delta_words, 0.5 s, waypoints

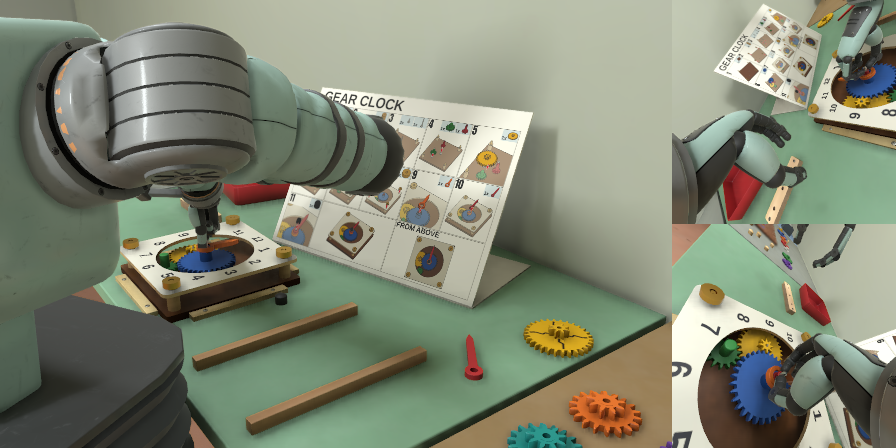R -219 405 977, 0 100 0, 2 0 100, 0, tips 15 29 89, 16 47 90, 5 36 61. L -323 309 1160, 1 100 0, -99 1 -11, 40, tips 13 -13 104, 20 -66 105, 5 -65 105. Base. Camera 461, -1 36 93, 100 2 0

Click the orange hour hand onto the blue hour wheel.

R down 20 near 2 open 7t500496502i499506502m500500502 L right 0 tipaway 0 close 1t500500500i500500500m500500500 B500500500
